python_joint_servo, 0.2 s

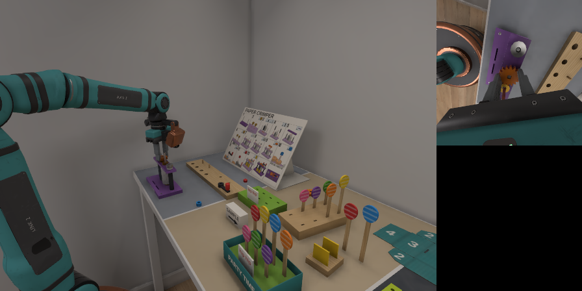R joints -13 -11 114 0 77 93, 523 109 927, 0 0 -100, 98 18 0, 34. Base. Camera -48 -721 1281, 71 63 -31, 66 -75 -4
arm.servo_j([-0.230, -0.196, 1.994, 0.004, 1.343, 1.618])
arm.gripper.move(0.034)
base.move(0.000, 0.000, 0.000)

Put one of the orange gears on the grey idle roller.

arm.servo_j([-0.230, -0.195, 1.998, 0.004, 1.338, 1.631])
arm.gripper.move(0.026)
